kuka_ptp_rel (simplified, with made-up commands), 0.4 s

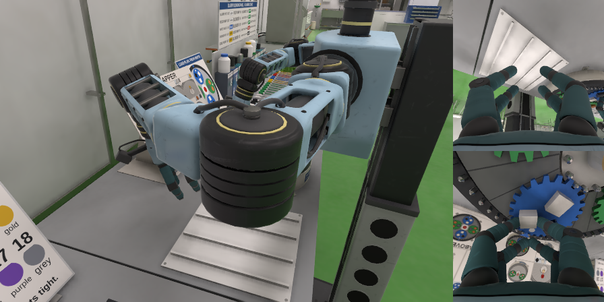R joints 77 51 -91 133 -118 74 138, 386 -87 92, 27 21 -94, -61 80 1, 20, tips 18 -18 130, 19 18 131, -19 6 126, -19 -6 126. L joints 83 91 -83 126 -71 94 -12, 303 309 155, -25 -23 -94, 68 -74 0, 34, tips 19 25 131, 19 -25 131, -19 -25 131, -19 25 131. Torso joints 682. Base. Camera 14 736 503, 37 -80 -47, -90 -43 3

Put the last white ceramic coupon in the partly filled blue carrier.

R: PTP_REL {A1 0.21, A2 0.04, A3 0.28, A4 0.34, A5 0.32, A6 0.35, A7 0.16}
R: GRIP(32.7)
R: SET_thumb({thumb_x 0.0, thumb_y -17.2, thumb_z 3.3})
R: SET_index({index_x 0.0, index_y 21.2, index_z 5.5})
R: SET_middle({middle_x 0.0, middle_y 18.6, middle_z 5.4})
R: SET_ring({ring_x 0.0, ring_y -17.6, ring_z 5.4})
L: PTP_REL {A1 0.01, A2 0.14, A3 0.00, A4 0.13, A5 0.00, A6 -0.03, A7 -0.02}
L: GRIP(33.7)
